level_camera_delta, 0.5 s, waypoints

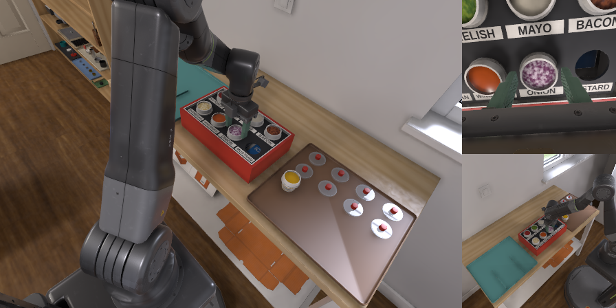R 59 581 591, 0 100 0, 69 0 -72, 60. Base. Camera 689, 5 77 64, 100 -7 0

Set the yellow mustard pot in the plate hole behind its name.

R541438462500499500504 B500499500
